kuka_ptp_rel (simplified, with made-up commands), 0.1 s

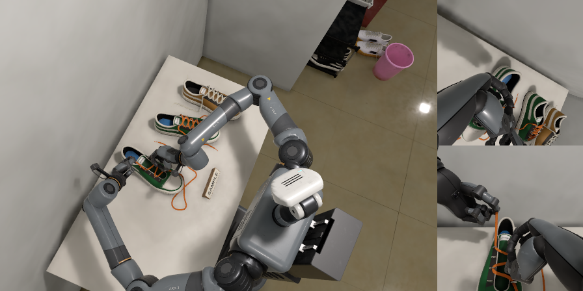R joints 63 56 -70 119 -147 68 -66, 518 -8 126, 17 43 -89, 95 -32 3, 0, tips 16 39 107, 24 50 109, 6 44 69, -13 41 61. L joints 47 48 -47 76 -73 61 -94, 602 24 176, -16 -97 -17, -38 -10 92, 0, tips 17 -41 107, 24 -50 108, 6 -45 64, -14 -43 56. Torso joints 658. Base. Camera 238 274 1452, 8 -35 -93, -86 -50 11

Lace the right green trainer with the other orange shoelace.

L: PTP_REL {A1 -0.19, A2 -1.35, A3 0.84, A4 -1.63, A5 1.17, A6 0.63, A7 -5.75}
